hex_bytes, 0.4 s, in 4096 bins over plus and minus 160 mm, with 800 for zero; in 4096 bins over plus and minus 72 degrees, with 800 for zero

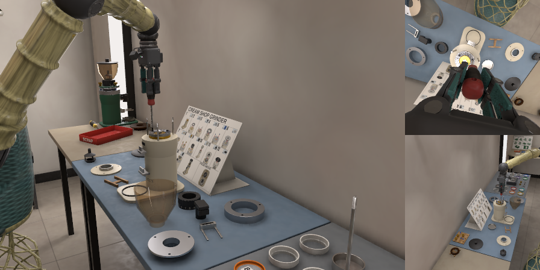R -195 197 1360, 0 100 1, -57 -1 82, 30. Base. Camera 594, 0 27 96, 100 1 0

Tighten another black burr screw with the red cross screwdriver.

8038058018077EFD4EFFF800800800
